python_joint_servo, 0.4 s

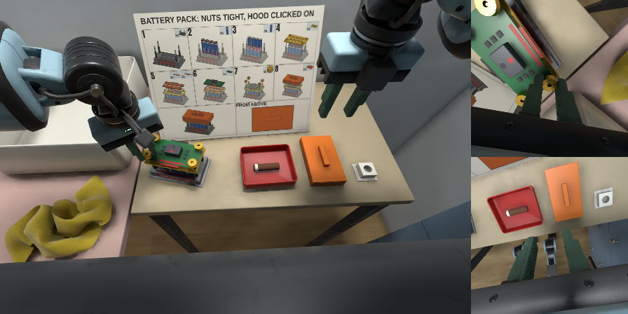R joints 119 45 -76 115 -82 103 70, 447 -193 1021, 1 1 -100, 0 -100 -1, 35. L joints 121 43 -102 113 -91 80 -82, 461 181 892, 1 0 -100, -46 89 -1, 18. Torso joints 406. Base. Head -3 58. Camera 183 -3 1297, 53 -3 -85, -5 -100 0
right.servo_j([2.070, 0.783, -1.325, 2.000, -1.438, 1.797, 1.230])
right.gripper.move(0.035)
left.servo_j([2.115, 0.745, -1.785, 1.974, -1.588, 1.395, -1.439])
left.gripper.move(0.018)
torso.move(0.406)
base.move(0.000, 0.000, 0.000)
head.move(-0.050, 1.006)

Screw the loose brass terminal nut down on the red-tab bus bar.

right.servo_j([2.073, 0.784, -1.324, 2.001, -1.436, 1.799, 1.231])
left.servo_j([2.127, 0.741, -1.792, 1.973, -1.581, 1.396, -2.366])
left.gripper.move(0.012)
head.move(-0.050, 1.004)
